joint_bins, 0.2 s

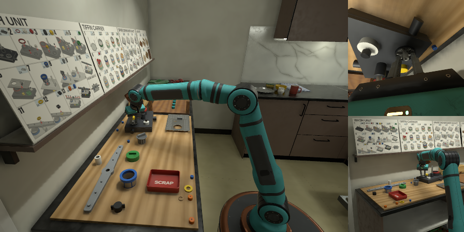R joints 22 19 81 -13 59 33, 846 -369 75, 25 -31 -92, 78 63 0, 26. Camera 574 646 579, 1 -91 -42, -100 -2 2

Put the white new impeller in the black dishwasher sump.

128 128 128 128 128 128 61
